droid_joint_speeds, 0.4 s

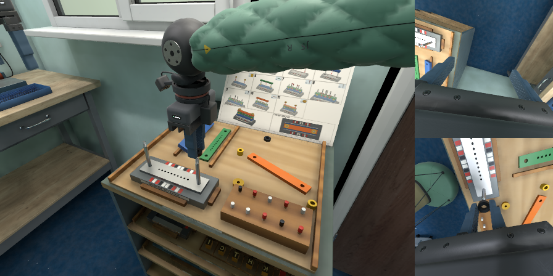R joints 120 30 -106 114 -66 80 -7, 640 -3 152, 0 0 -100, 100 -9 0, 23. L joints -8 128 26 114 130 -87 34, 589 404 324, 0 0 -100, 0 100 0, 110. Torso joints 473. Base. Camera 309 -170 431, 76 32 -56, 37 -93 -3

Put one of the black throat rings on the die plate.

[-0.04, -0.02, -0.05, 0.03, -0.06, -0.07, 0.03, 0.88, 0.00, 0.00, 0.00, 0.00, 0.00, 0.00, 0.00, 0.00, 0.001, 0.000, 0.000, 0.000]
